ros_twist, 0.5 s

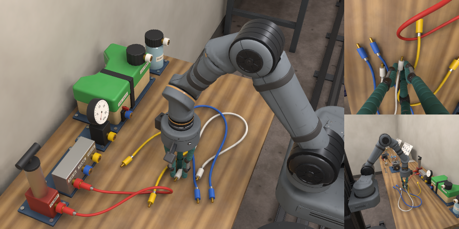R 421 133 13, 0 0 -100, 68 74 0, 21. Base. Camera 163 832 989, 26 -65 -71, -92 -38 1

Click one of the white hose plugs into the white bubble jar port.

twist: {linear: {x: 0.005, y: -0.020, z: 0.087}, angular: {x: -0.01, y: -0.15, z: -0.18}}
gripper: {position: 0.012}
cmd_vel: {linear: {x: 0.000, y: 0.000}, angular: {z: 0.000}}
